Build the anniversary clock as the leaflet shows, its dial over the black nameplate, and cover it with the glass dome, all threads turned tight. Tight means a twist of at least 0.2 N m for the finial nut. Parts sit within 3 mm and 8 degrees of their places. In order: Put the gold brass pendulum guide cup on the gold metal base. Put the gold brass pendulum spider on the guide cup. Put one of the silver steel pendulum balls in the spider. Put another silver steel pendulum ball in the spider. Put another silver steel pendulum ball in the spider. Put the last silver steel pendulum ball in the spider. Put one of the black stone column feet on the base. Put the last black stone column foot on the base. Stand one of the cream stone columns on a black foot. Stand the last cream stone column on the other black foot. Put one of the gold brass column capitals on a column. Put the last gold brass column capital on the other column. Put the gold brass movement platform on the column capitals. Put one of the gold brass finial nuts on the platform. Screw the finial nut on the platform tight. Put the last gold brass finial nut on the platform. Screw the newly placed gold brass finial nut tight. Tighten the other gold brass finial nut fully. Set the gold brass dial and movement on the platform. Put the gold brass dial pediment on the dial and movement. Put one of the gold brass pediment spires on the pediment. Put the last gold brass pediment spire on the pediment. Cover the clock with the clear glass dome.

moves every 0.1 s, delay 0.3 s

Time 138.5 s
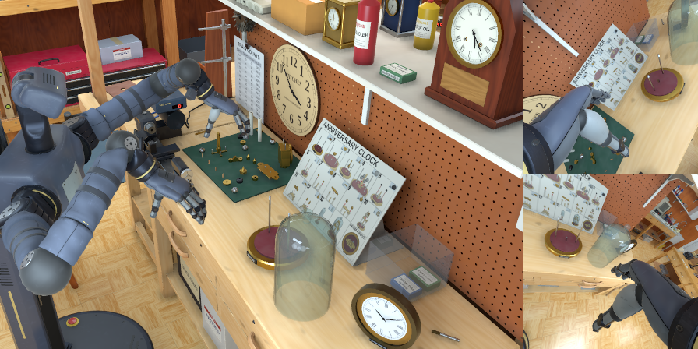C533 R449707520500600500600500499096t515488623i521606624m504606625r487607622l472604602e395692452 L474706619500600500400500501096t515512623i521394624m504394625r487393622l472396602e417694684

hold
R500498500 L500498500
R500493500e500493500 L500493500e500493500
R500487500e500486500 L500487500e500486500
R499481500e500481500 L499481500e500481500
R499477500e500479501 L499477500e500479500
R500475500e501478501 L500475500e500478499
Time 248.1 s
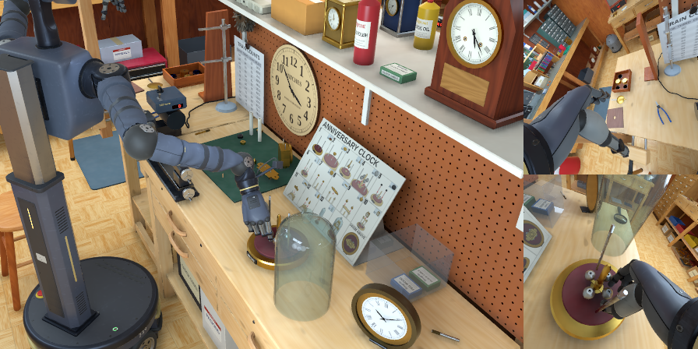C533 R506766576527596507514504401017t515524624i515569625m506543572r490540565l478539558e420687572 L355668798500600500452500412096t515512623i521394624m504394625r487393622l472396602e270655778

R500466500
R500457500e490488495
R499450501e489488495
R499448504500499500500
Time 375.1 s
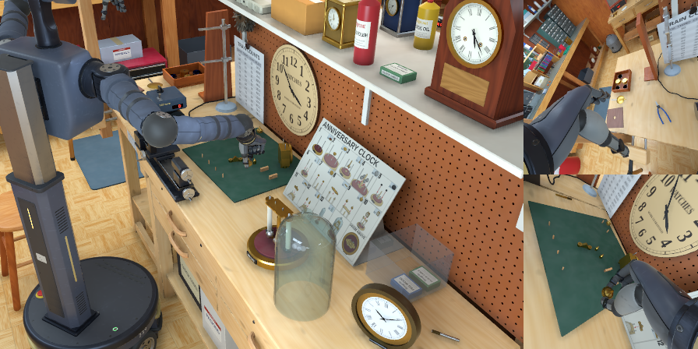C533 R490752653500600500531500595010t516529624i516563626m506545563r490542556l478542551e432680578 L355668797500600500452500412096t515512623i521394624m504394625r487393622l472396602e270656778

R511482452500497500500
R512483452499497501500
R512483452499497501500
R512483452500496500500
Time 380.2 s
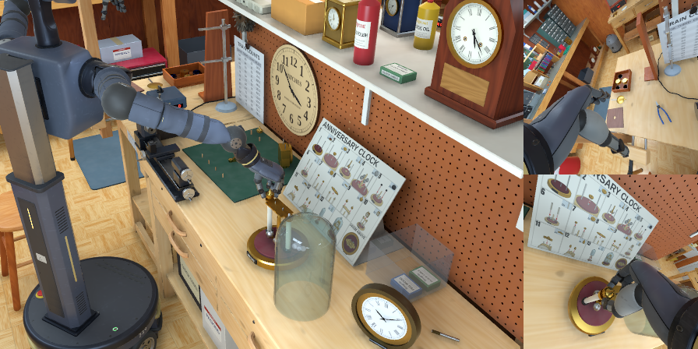C533 R507737585500600500600500507012t514528624i515564625m506545563r489543556l478542551e411656570 L355668798500600500452500412096t515512623i521394624m504394625r487393622l472396602e270656778

Rt501500500i500501500m500500503r500500503l500500502
R500500500500497500500i500501500m500498507r500500504l501498505
R500500500500487500500m500499508r500499504l501497505e492526492
R500500499500476500500m500497505r501496505l501498505
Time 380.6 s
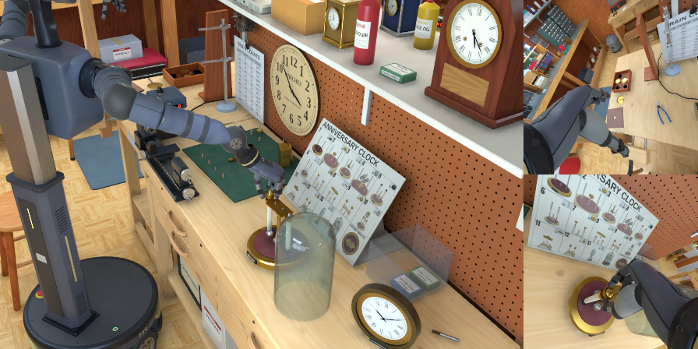C533 R507738585500600500600500507016t514525624i515567625m506545563r489543556l478542551e411656570 L355668798500600500452500412096t515512623i521394624m504394625r487393622l472396602e270656778

R500500499500469500500m500499504r501497504l500500503
R499500500500464500500m500500502r500498503l500500502
R500500501500460500500m500501502r500500502l500500502
R500500501500458500500
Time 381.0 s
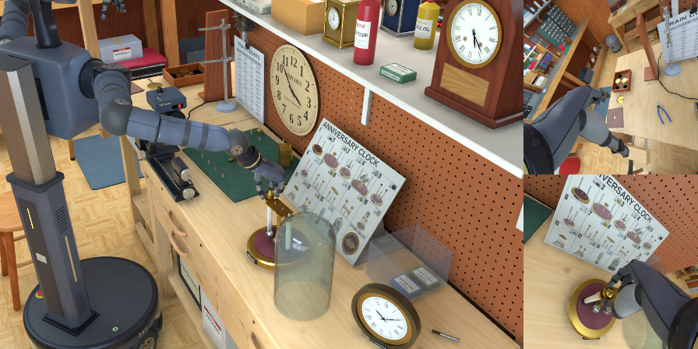C533 R507738585500600500595500532015t515526624i515568625m506543571r490540562l478539557e409667568 L355668798500600500452500412096t515512623i521394624m504394625r487393622l472396602e270656778

R500500501500457500500m500501502r500501502
R500500500500456500500
R500500500499456500500
R500500500499456501500
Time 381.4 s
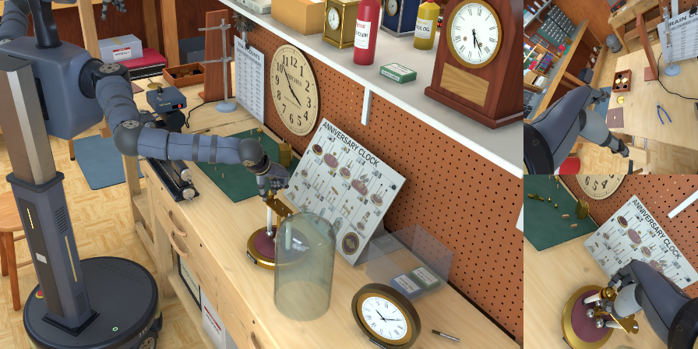C533 R507738586500600500560500580015t515526624i515568625m506543573r490540565l478539559e415682569 L355668798500600500452500412096t515512623i521394624m504394625r487393622l472396602e270656778

R499500500499461501500
R500500501499477501500
hold
R499500499499499500500
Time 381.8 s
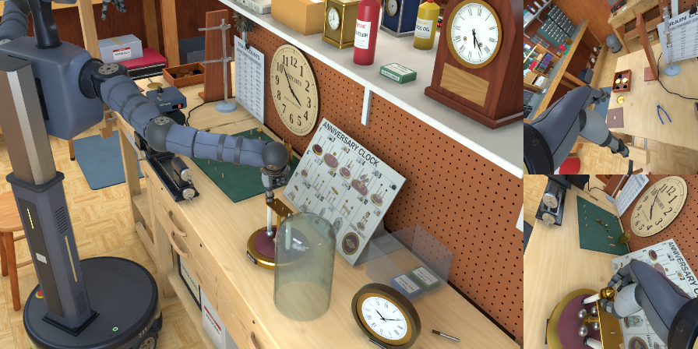C533 R507738586501600501498499600015t515526624i515568625m506544574r490540566l478539559e434685579 L355668797500600500452500412096t515512623i521394624m504394625r487393622l472396602e270656778

Rt500499500i500496500
hold
R500500500i500496500
Ri500495500
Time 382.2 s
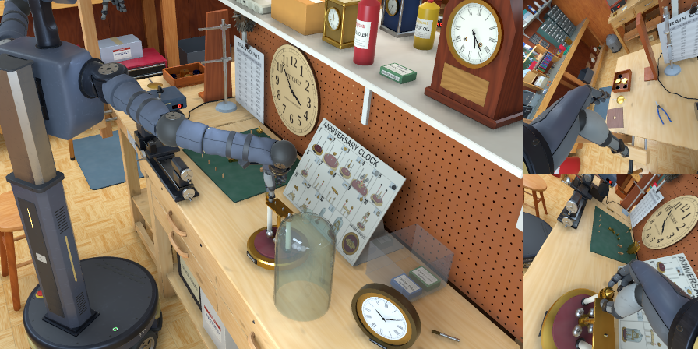C533 R507738586501600500484500599016t515525624i515568625m506544574r490540566l478539559e440684584 L355668798500600500452500412096t515512623i521394624m504394625r487393622l472396602e270656778

hold
Ri500495500
Rt500504500i500497499
Rt500508498i501493497m500500497r500500498l501500498
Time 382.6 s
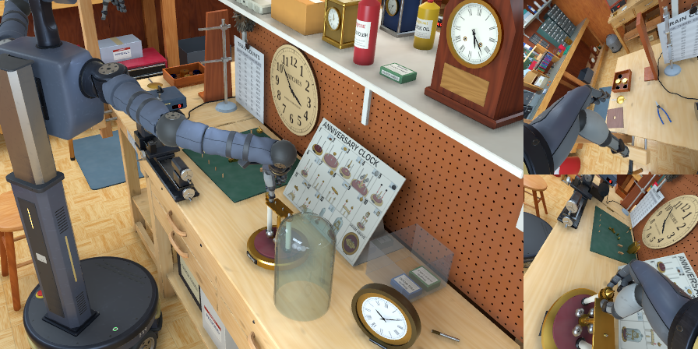C533 R507738586500600500485500599014t515524624i515563626m506544574r490540566l478539559e440684584 L355668798500600500452500412096t515512623i521394624m504394625r487393622l472396602e270656778

Rt501512497i502488495r500500497
Rt501511497i502488496m500500497l501500497
R500500499500505500500t501511498m500500497r500500497
R500500499500525500500m500500497r500500497l501500498
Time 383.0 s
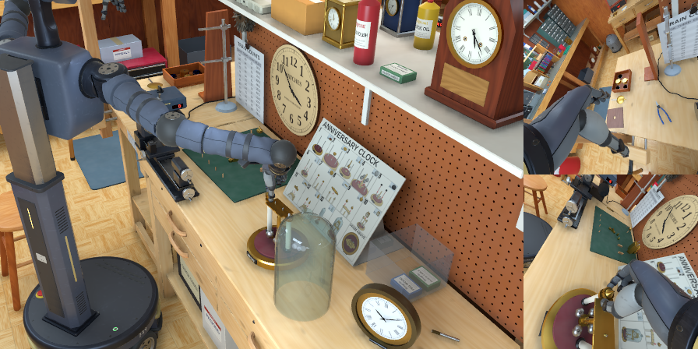C533 R507738586500600500485500599011t515527624i515562625m506544573r490540565l479540559e440684584 L355668798500600500452500412096t515512623i521394624m504394625r487393622l472396602e270656778

R500500499500544500500i502488496m500500497l501500498e452502467
R499500498500552500500m500500497r500500497l500500498
R499500499500553499500
R500500499501551499500t502509498m500500497r500501497l500500498
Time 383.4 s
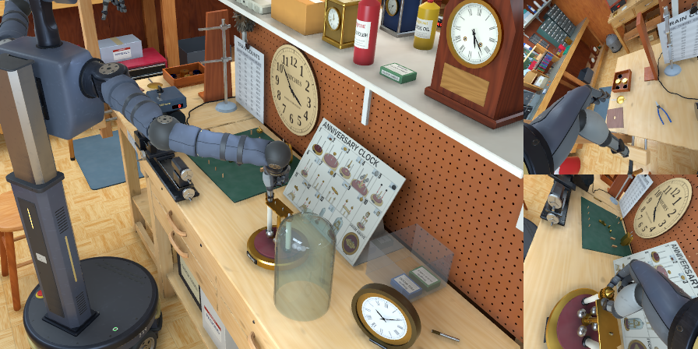C533 R507738586500600499510501599010t515528624i516562625m507544569r490540562l479540556e435685580 L355668798500600500452500412096t515512623i521394624m504394625r487393622l472396602e270656778

R500500499501548499500
R499500499500542499500i502487496m500500497r500501498l500501498
R499499500500535499500e492456500
R499500500500531499500
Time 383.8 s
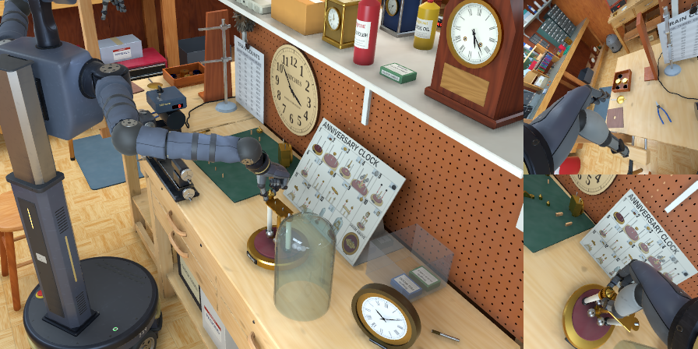C533 R507738585499600500577501564010t514528624i516562625m507544566r490540559l479540554e414682569 L355668798500600500452500412096t515512623i521394624m504394625r487393622l472396602e270656778

R499500500500526499500m500501499r499501499l500501499
R499500500500514500500
R499500500
R499500500501501500500t503510497r500501499
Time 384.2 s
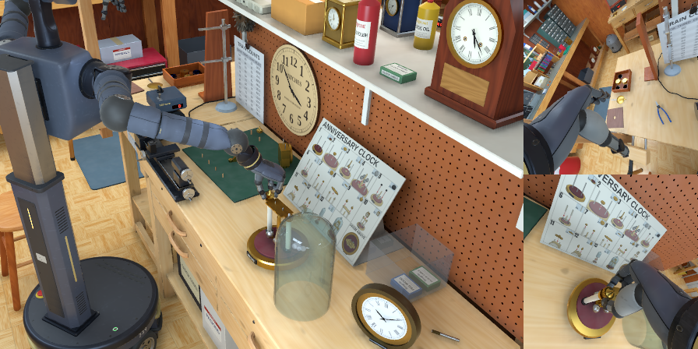C533 R507738585500600499599500517010t514528624i516562625m507544564r490541557l478541552e409663568 L355668798500600500452500412096t515512623i521394624m504394625r487393622l472396602e270656778

hold
Rt502507499i501492498
Rt500501500i500498500
Rt500499500i500501500r500499501
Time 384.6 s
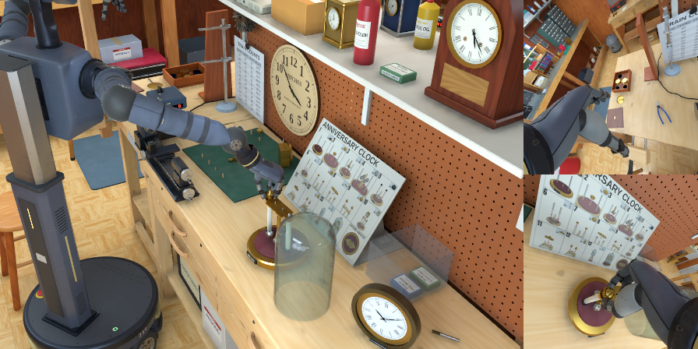C533 R507738585500600500600500509010t515528624i516562625m507545563r490542556l478541551e411657570 L355668797500600500452500412096t515512623i521394624m504394625r487393622l472396602e270656778

Rt500497500i500502500
hold
Ri500501500
R500500500499496500500t499500500
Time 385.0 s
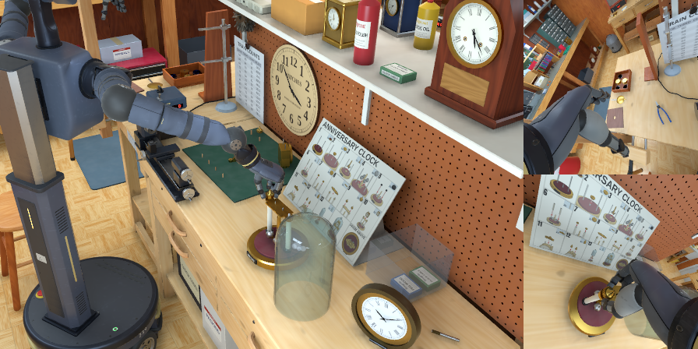C533 R507738585500600500600500509013t514527624i516564626m507545563r490542556l478541551e411657570 L355668798500600500452500412096t515512623i521394624m504394625r487393622l472396602e270656778

R500500500499485500500t500501500e491530491
R500499500500474500500
R500500499501467500500i500501500m500500501r500500501l500500501
R500500500500463500500
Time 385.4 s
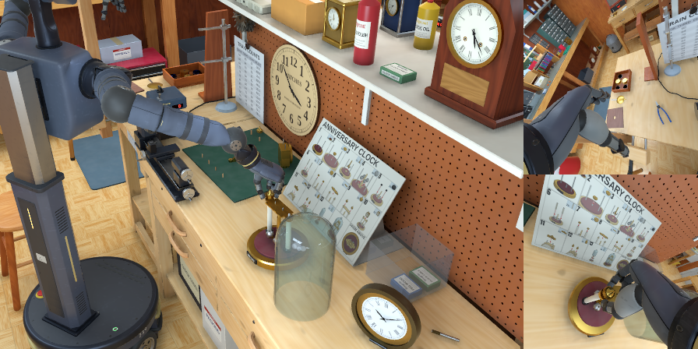C533 R507738585500600499599500515015t514525624i516566626m507545563r490541557l478541551e411658570 L355668798500600500452500412096t515512623i521394624m504394625r487393622l472396602e270656778

R500500501500459500500
R500500501500457500500t500499500m500500501
R500500501500457500500i500501500m500499505r500500502l500500501
R500500500499457500500t501499500m500500506l501497503
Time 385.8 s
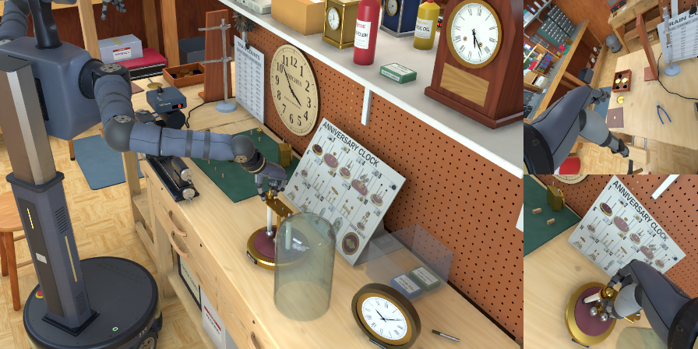C533 R507738585500600500579500561015t514526624i516567626m507545564r490541558l478541552e410678567 L355668797500600500452500412096t515512623i521394624m504394625r487393622l472396602e270656778

R500500500499456500500r500499506l500499503
R500500500499456501500m499501503
R500500500499463501500i499501500r500500504l500500502
R499499501499481501500m500500502r500500502
